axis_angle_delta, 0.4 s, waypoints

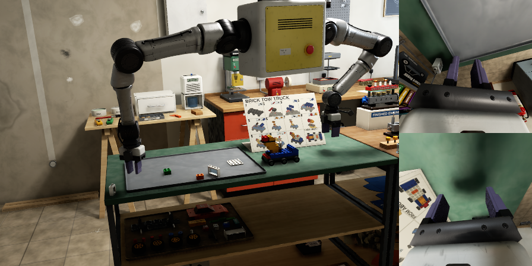R 140 -400 923, 0 0 -100, -98 18 0, 76. L 195 599 906, 0 0 -100, -65 -76 0, 27. Camera -1247 892 1436, 89 -37 -26, -40 -92 -6

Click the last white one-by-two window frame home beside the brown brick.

right position: 0.0 0.0 0.0; rotation: -0.75 0.19 -0.63 0.1
left position: 0.3 9.3 -1.7; rotation: 0.04 0.04 1.00 8.0
